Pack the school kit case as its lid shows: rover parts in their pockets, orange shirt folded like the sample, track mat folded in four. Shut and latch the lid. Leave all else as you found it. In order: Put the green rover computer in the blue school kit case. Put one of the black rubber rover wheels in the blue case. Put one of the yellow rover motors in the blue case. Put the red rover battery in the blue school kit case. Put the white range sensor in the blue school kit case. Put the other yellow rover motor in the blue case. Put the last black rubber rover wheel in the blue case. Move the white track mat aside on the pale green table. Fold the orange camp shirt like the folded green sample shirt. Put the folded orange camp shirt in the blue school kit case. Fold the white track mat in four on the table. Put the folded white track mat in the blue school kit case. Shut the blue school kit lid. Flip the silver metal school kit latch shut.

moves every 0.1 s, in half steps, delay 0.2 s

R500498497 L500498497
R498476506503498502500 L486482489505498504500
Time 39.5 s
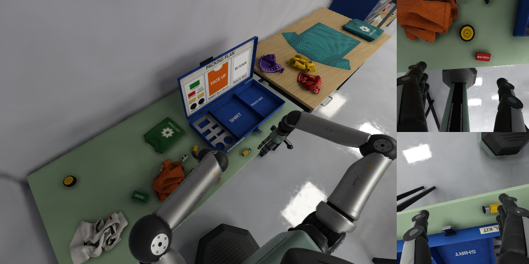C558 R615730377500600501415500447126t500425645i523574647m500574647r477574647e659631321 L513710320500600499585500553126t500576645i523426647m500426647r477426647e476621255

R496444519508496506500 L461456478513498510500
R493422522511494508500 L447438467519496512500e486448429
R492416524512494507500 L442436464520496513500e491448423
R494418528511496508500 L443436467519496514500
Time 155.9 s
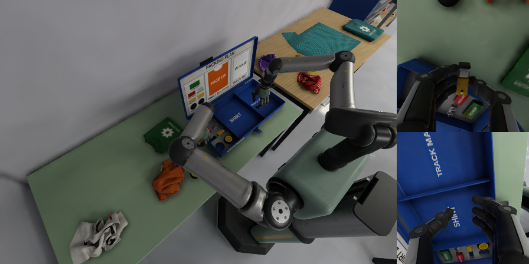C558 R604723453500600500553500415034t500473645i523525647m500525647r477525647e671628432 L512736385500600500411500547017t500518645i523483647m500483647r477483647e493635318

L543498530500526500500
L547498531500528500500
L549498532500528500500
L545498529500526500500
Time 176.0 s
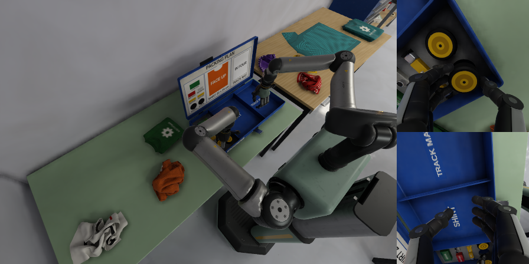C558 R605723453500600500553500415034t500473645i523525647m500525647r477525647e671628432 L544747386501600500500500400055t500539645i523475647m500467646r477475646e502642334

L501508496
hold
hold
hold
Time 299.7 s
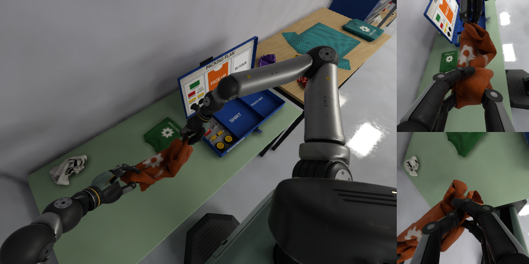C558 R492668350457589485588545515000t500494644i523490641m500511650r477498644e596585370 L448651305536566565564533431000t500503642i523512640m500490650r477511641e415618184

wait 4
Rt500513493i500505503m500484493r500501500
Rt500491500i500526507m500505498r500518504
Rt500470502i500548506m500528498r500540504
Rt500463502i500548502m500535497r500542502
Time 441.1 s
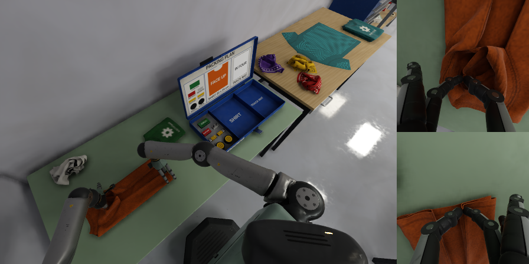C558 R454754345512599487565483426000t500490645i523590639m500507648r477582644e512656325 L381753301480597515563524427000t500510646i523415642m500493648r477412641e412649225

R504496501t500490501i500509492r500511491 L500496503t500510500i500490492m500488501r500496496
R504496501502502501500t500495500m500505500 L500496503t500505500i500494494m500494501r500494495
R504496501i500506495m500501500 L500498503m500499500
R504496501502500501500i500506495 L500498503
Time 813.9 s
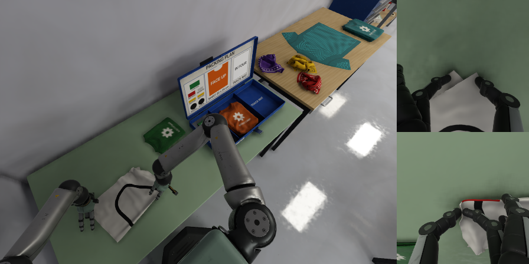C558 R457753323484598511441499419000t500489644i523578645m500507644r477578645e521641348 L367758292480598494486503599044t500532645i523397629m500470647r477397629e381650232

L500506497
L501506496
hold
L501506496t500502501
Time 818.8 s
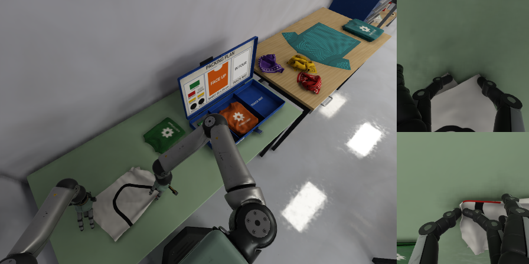C558 R457753323484598511441499419000t500489644i523578645m500507644r477578645e521641348 L364758293481598492474503597048t500538645i523398629m500473647r477398629e383652234

L504504491497490498500t500479496i500506505m500521492r500506505
L504502491497490498500i500506505m500514495r500506505
L506500492498490499500t500502502i500496497m500482505r500495496
L505498494498488499500t500508504
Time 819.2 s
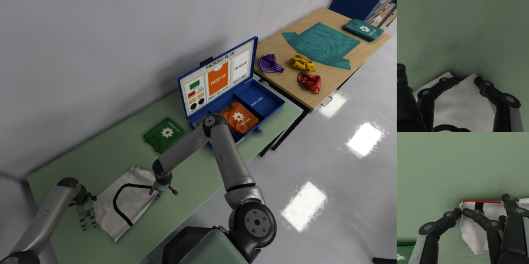C558 R457753323484598511441499419000t500489644i523578645m500507644r477578645e521641348 L364758292482598490467504594014t500524642i523402633m500493640r477403634e384652235

L505498494499490502500t500510504
L502502497503494502500t500509503
L501504498506498502500t500509502
L501504498506500502500t500509502
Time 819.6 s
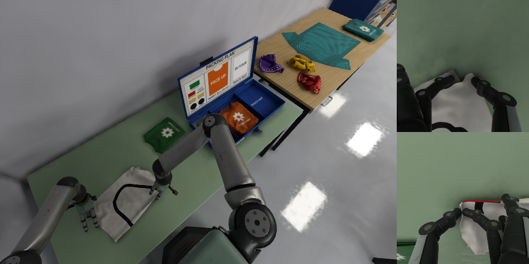C558 R457753323484598511441499419000t500489644i523578645m500507644r477578645e521641348 L365758291482598488460504592034t500526644i523398630m500474646r477398629e383653234

L501504498506502502500t500509502
hold
hold
hold
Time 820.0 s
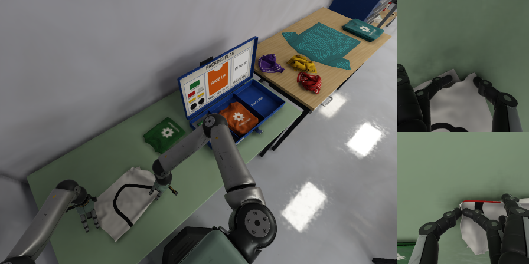C558 R457753323484598511441499419000t500489644i523578645m500507644r477578645e521641348 L365758291481598493460499592039t500530645i523398630m500473646r477397629e381652231

hold
Lt500505500
L500506497
Lt500504500m500500501
hold
Lt500502500
L498506499499500502500t500501500
L498506499499504502500t500500501
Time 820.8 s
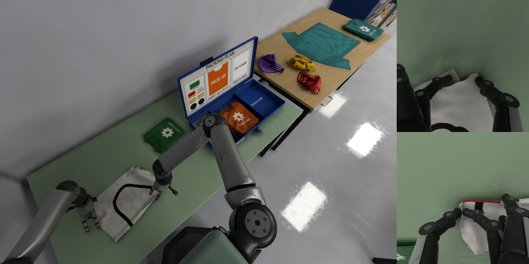C558 R457753323484598511441499419000t500489644i523578645m500507644r477578645e521641348 L365758291481598492460499592042t500533645i523398630m500473646r477397629e381652231

L497506500502506501500t500499501
L497506500503508500500
L497506500502510501500t500499500
L497506500502510501500
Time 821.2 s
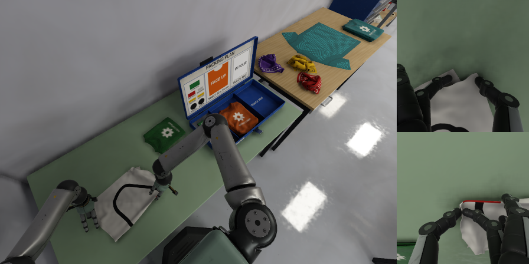C558 R457753323484598511441499419000t500489644i523578645m500507644r477578645e521641348 L365758291480598493463499593041t500531645i523398630m500472647r477397629e381652231

L497506500502508501500
L496506499503508500500
L496506499503510500500
L496504499502510501500t500499500
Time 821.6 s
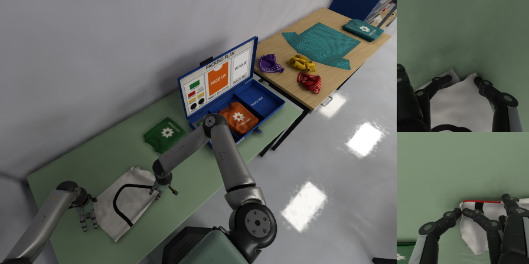C558 R457753323484598511441499419000t500489644i523578645m500507644r477578645e521641348 L365758291480598494469499595041t500530645i523398630m500472646r477397629e381652230

L496504499503510502500
L496506499504510501500
L496506499503512500500
L496506499503514500500
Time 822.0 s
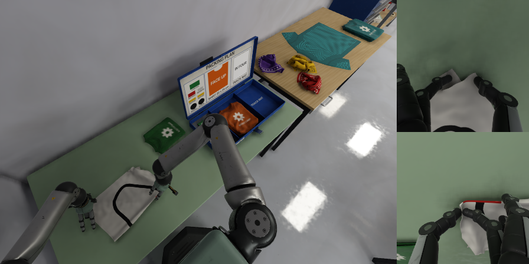C558 R457753323484598511441499419000t500489644i523578645m500507644r477578645e521641348 L364758292479598497476498597040t500530645i523398630m500472646r477397629e380651229

L496506499504516501500
L496506499504516501500
L497506500504514501500
L496506499504514501500
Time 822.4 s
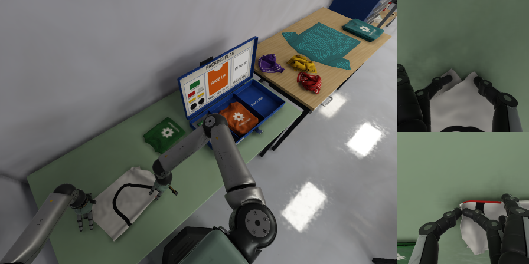C558 R457753323484598511441499419000t500489644i523578645m500507644r477578645e521641348 L364758292479598500486497599039t500529645i523398630m500473646r477397629e379650227

L496504499504516501500
L496504499504516501500
L494506501504514501500m500499502
L497506500503514500500
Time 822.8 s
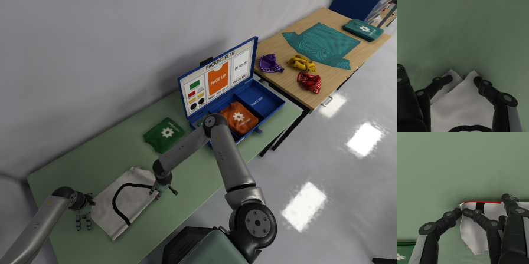C558 R457753323484598511441499419000t500489644i523578645m500507644r477578645e521641348 L363758293479598504497495600038t500529645i523398630m500474646r477397629e377649225

L498506499502514501500m500498502
L496506499
L496506499503504500500m500497502
L498506499503502500500
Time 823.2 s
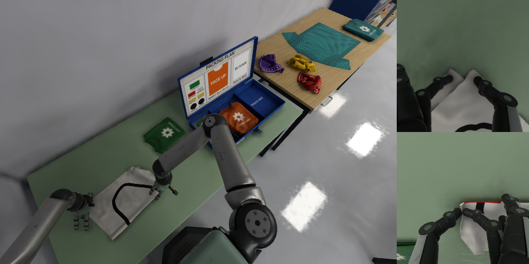C558 R457753323484598511441499419000t500489644i523578645m500507644r477578645e521641348 L363758293479598507507494600037t500529645i523398630m500474646r477397629e377649224

Lm500496502
L500506497
hold
Lm500495502
Lm500495501
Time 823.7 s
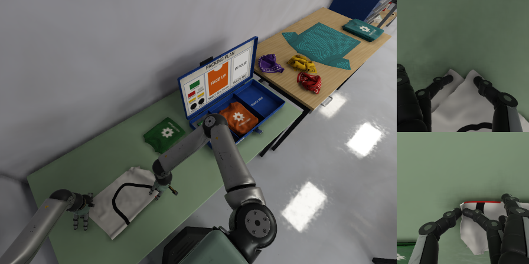C558 R457753323484598511441499419000t500489644i523578645m500507644r477578645e521641348 L362758294480598508508494600038t500529645i523398630m500473646r477397629e376649224

hold
Lm500494501
hold
hold
hold
hold
Lm500494502
hold
hold
hold
hold
hold
Lm500493503
hold
hold
Lm500493502
hold
hold
hold
Lm500492502
hold
Lm500492501
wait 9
Lm500492502
hold
hold
hold
hold
Lm500492503
hold
hold
hold
Lm500492502
hold
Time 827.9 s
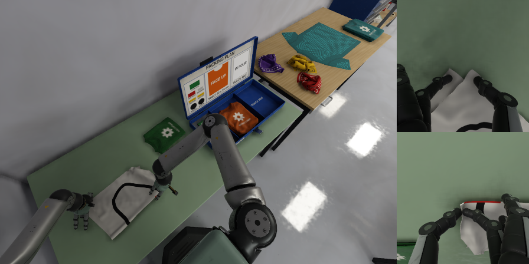C558 R457753323484598511441499419000t500489644i523578645m500507644r477578645e521641348 L362758294480598508508494600039t500529645i523398630m500472646r477397629e376649224

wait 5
Lm500492501
hold
hold
hold
hold
Lm500492502
hold
hold
hold
L499506494500500500500m500493502
L499506494497498500500
L499506494494498501500
L501504496494498501500
L501504496496498499500
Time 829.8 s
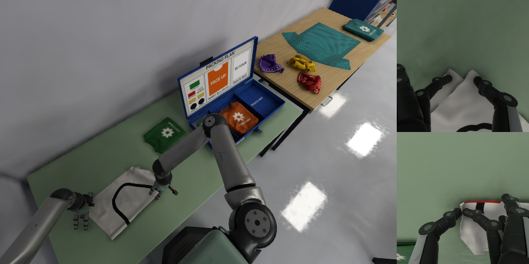C558 R457753323484598511441499419000t500489644i523578645m500507644r477578645e521641348 L362758294479598505507496600039t500529645i523398630m500472646r477397629e377649225

Lm500494502
L501506496
hold
Lm500495502
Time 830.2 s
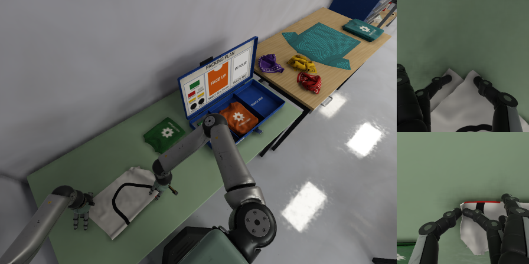C558 R457753323484598511441499419000t500489644i523578645m500507644r477578645e521641348 L362758294479598503506498600040t500529645i523398630m500472647r477397629e378649227

hold
Lm500495502
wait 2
Lt500497499m500502500
L500504497t500494498i500501500m500509498r500501501
Lt500488497i500503503m500517495r500504503
L500504497t500484495i500506505m500523492r500507506
L500502497t500489497i500507505m500515495r500506505
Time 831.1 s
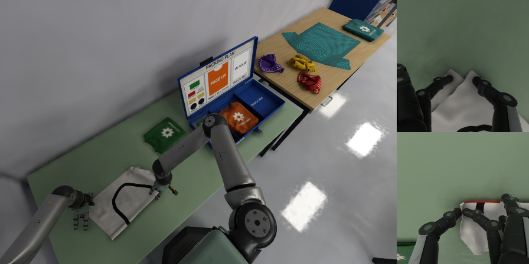C558 R457753323484598511441499419000t500489644i523578645m500507644r477578645e521641348 L362758293480598503506498600026t500524644i523401632m500480645r477399631e378649227

L501502498t500495500i500507505m500503501r500506505
L501500498t500511504i500493494m500483506r500494495
Lt500515505i500490492m500482506r500494495
L501498498t500517504r500495496
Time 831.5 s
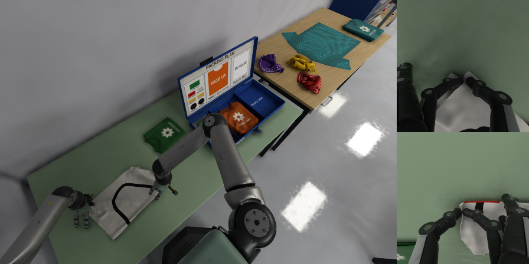C558 R457753323484598511441499419000t500489644i523578645m500507644r477578645e521641348 L362759293480598503506498600008t500515642i523406636m500489643r477404635e378649227

Lt500514503m500490502r500497497
Lt500511502m500492502
L501504498m500492501
Lm500493502
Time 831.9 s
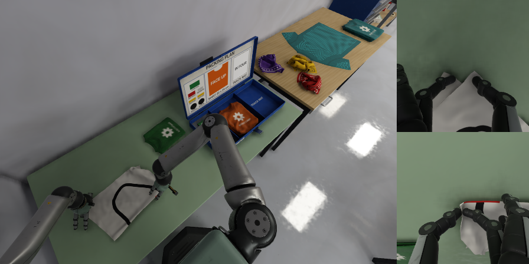C558 R457753323484598511441499419000t500489644i523578645m500507644r477578645e521641348 L362758293479598503506498600033t500529645i523398629m500478646r477398630e378649227

Lt500504501
Lt500502500
Lt500501500
L502498497t500499500
L504488495497498500500
L505480496497496500500t500496499
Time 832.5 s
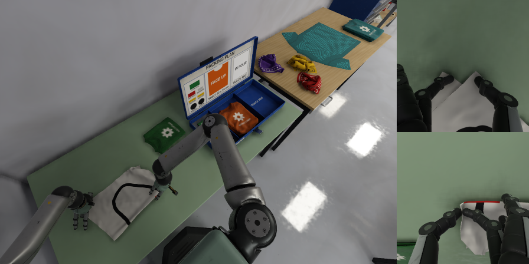C558 R457753323484598511441499419000t500489644i523578645m500507644r477578645e521641348 L362758293480598503506498600039t500531646i523398629m500475647r477397629e378649227

L506474499500496500500t500496499m500501500
L506474499500496500500t500496499m500504499
L505476496497496500500
L514480491497490500500m500503499
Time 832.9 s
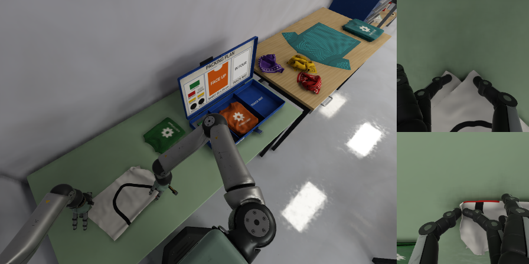C558 R457753323484598511441499419000t500489644i523578645m500507644r477578645e521641348 L363753293479598501503499600037t500528645i523398629m500473648r477397629e378647227

L526482482499480502500
L530486477500476503500
L531486476500476503500
L531486476499476502500e502492507
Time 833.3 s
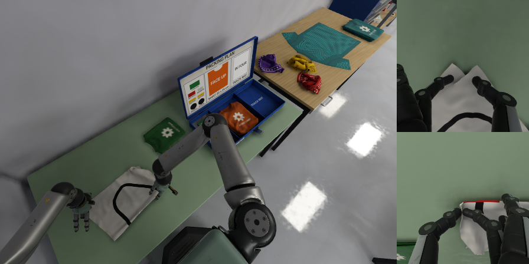C558 R457753323484598511441499419000t500489644i523578645m500507644r477578645e521641348 L367750290478598498490500599034t500527645i523397629m500475647r477397629e377645226

L531486479499476502500e504484511
L533486480499476502500e506478515
L534486478499476502500e506474512
L533484477499476502500e506474512
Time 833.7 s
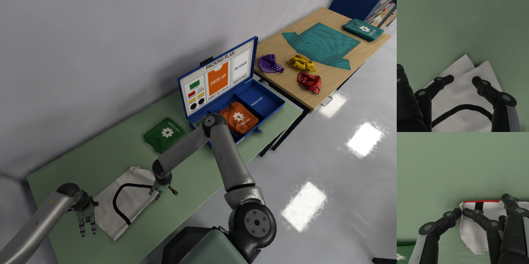C558 R457753323484598511441499419000t500489644i523578645m500507644r477578645e521641348 L374747285478597493472500596033t500527645i523397629m500475647r477397629e377642226

L532488474499476502500e506480509
L531492476500478500500e502488504
L532500474500480500500e504492505
L535506474500482500500e506490509
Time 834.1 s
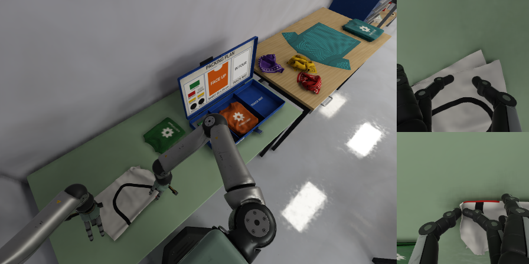C558 R457753323484598511441499419000t500489644i523578645m500507644r477578645e521641348 L381745280478597489455500589033t500527645i523397629m500475647r477397629e378637227

L535506474498484499500e506492509
L535504474500482500500
L533506473500482500500
L533506473500484500500e498506499
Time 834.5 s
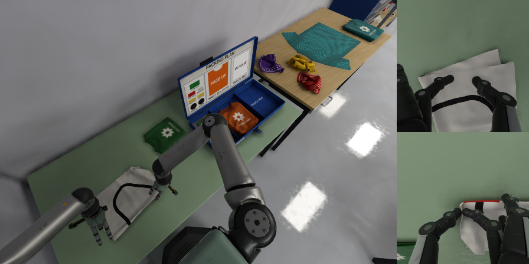C558 R457753323484598511441499419000t500489644i523578645m500507644r477578645e521641348 L388746274480597486443500582033t500527645i523397629m500475647r477397629e378635228

L533506473500484500500e506490509
L533506473500482500500e506492509
L535504474501482498500
L535506471498482499500
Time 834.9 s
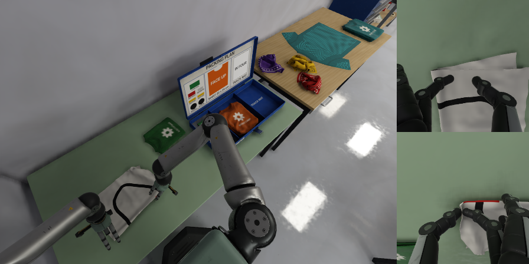C558 R457753323484598511441499419000t500489644i523578645m500507644r477578645e521641348 L395747269482597484433500574033t500527645i523397629m500475647r477397629e379634229

L532506474500484500500
L522504484500490500500
L508500493
hold
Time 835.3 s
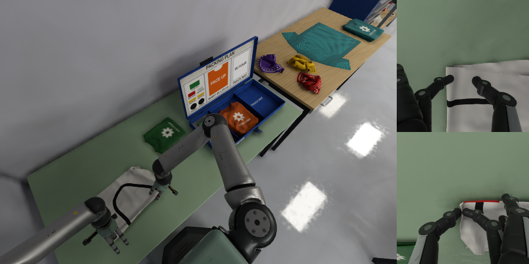C558 R457753323484598511441499419000t500489644i523578645m500507644r477578645e521641348 L402749263484597482425500566033t500527645i523397629m500475647r477397629e378637228

hold
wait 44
L501502498t500502500m500497500
L498506499t500504500m500496500
L498508499500502500500
